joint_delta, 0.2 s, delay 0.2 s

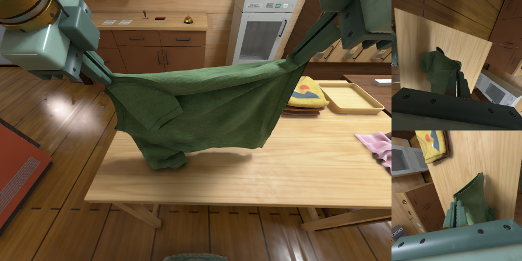R joints 143 47 -80 123 143 -122 31, 459 -175 322, 52 1 -85, -85 1 -52, 3. L joints 131 47 -76 126 140 -125 33, 467 175 276, 47 -1 -88, 88 -1 47, 5. Torso joints 189. Base. Head 0 50. Camera 213 0 416, 64 0 -77, 0 -100 0

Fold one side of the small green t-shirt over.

R435498501492420522472497 L432495503484417518464502 B500500500
